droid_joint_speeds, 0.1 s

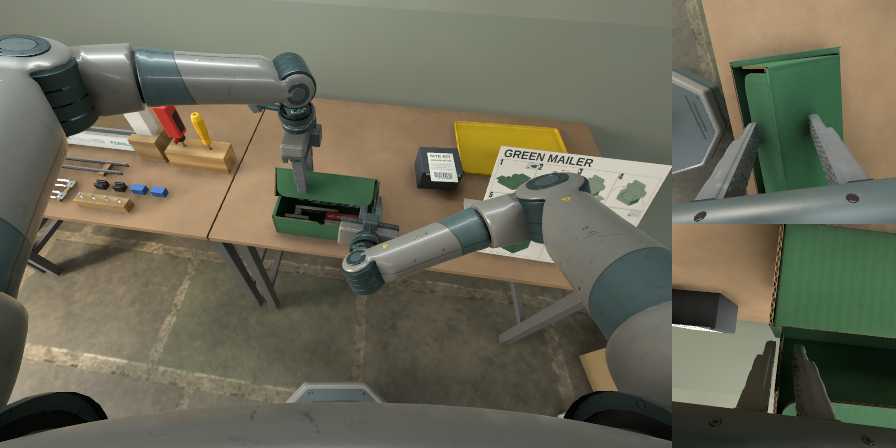R joints 62 20 -116 110 -13 -104 120, 618 -96 105, 93 -16 -34, 19 98 3, 20. L joints 87 22 -102 91 85 -75 -28, 640 74 172, 5 -1 -100, 99 -15 5, 59. Torso joints 803. Base. Head 0 56. Camera 127 0 735, 56 0 -83, 0 -100 0

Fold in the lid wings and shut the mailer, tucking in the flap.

[-0.01, 0.00, 0.00, 0.05, -0.01, -0.05, -0.01, 0.84, 0.00, 0.00, 0.00, 0.01, 0.00, 0.00, 0.01, 0.54, 0.000, 0.000, 0.000, 0.00, 0.00, 0.00]
